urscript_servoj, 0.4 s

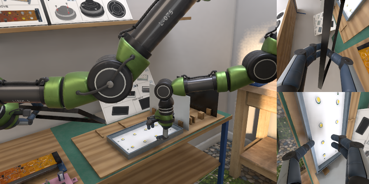R joints -56 24 58 3 -85 41, 442 233 71, 56 14 -82, 79 20 58, 44, tips 0 -31 145, 12 30 146, -12 30 146. L joints 73 37 58 34 -106 -104, 413 681 299, 77 -59 -25, -20 15 -97, 0, tips 0 8 144, 12 -6 146, -12 -6 146. Torso joints 766. Base. Camera -316 576 556, 89 -32 -33, -36 -93 -6
servoj([-0.9788, 0.4221, 1.0058, 0.0544, -1.4859, 0.7196]) # right
rq_move(167) # right
set_thumb([0.000, -0.031, 0.145]) # right
set_index([0.012, 0.030, 0.146]) # right
set_middle([-0.012, 0.030, 0.146]) # right
servoj([1.2806, 0.6504, 1.0154, 0.6008, -1.8509, -1.8156]) # left
rq_move(255) # left
set_thumb([0.000, 0.008, 0.144]) # left
set_index([0.012, -0.006, 0.146]) # left
set_middle([-0.012, -0.006, 0.146]) # left
set_torso([0.766])
set_base([0.000, 0.000, 0.0000])

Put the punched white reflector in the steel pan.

servoj([-1.0009, 0.3722, 1.1053, 0.0556, -1.5338, 0.7445]) # right
set_index([0.012, 0.029, 0.146]) # right
set_middle([-0.012, 0.029, 0.146]) # right
servoj([1.2806, 0.6515, 1.0123, 0.6022, -1.8498, -1.8161]) # left
set_thumb([0.000, -0.016, 0.131]) # left
set_index([0.012, 0.019, 0.130]) # left
set_middle([-0.012, 0.021, 0.129]) # left
set_base([0.000, 0.000, -0.0002])
